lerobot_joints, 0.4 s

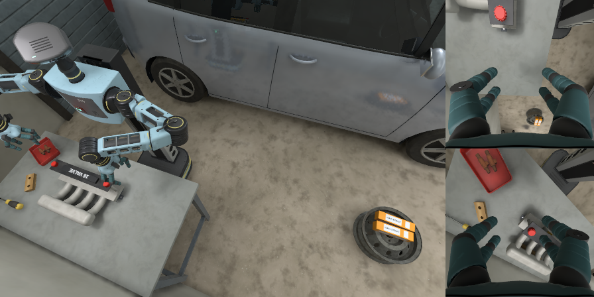R joints 86 75 -70 134 -79 103 111, 341 -253 1085, 0 0 -100, -63 78 0, 69, tips 18 -43 131, 19 43 131, -19 43 131, -19 -43 131. L joints 94 81 -77 135 -78 101 -123, 334 274 1084, 0 0 -100, -100 -3 0, 69, tips 19 43 131, 19 -43 131, -19 -42 131, -19 42 131. Torso joints 742. Base. Camera 501 870 1950, -42 -21 -88, -33 94 -6
{"right_j1.pos": 86.3, "right_j2.pos": 75.4, "right_j3.pos": -69.6, "right_j4.pos": 134.1, "right_j5.pos": -78.9, "right_j6.pos": 102.5, "right_j7.pos": 111.1, "right_grip.pos": 62, "right_thumb_x.pos": 18.3, "right_thumb_y.pos": -42.6, "right_thumb_z.pos": 130.9, "right_index_x.pos": 18.6, "right_index_y.pos": 42.7, "right_index_z.pos": 131.1, "right_middle_x.pos": -18.6, "right_middle_y.pos": 42.8, "right_middle_z.pos": 131.2, "right_ring_x.pos": -18.6, "right_ring_y.pos": -42.6, "right_ring_z.pos": 131.0, "left_j1.pos": 93.7, "left_j2.pos": 81.2, "left_j3.pos": -77.2, "left_j4.pos": 135.2, "left_j5.pos": -77.9, "left_j6.pos": 100.9, "left_j7.pos": -123.3, "left_grip.pos": 62, "left_thumb_x.pos": 18.5, "left_thumb_y.pos": 42.8, "left_thumb_z.pos": 131.0, "left_index_x.pos": 18.6, "left_index_y.pos": -42.8, "left_index_z.pos": 130.9, "left_middle_x.pos": -18.6, "left_middle_y.pos": -42.4, "left_middle_z.pos": 131.1, "left_ring_x.pos": -18.6, "left_ring_y.pos": 42.4, "left_ring_z.pos": 131.0, "t1.pos": 742.0, "forward.pos": 0.0, "left.pos": 0.0, "turn_left.pos": 0.0}

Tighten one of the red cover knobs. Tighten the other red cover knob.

{"done": true}
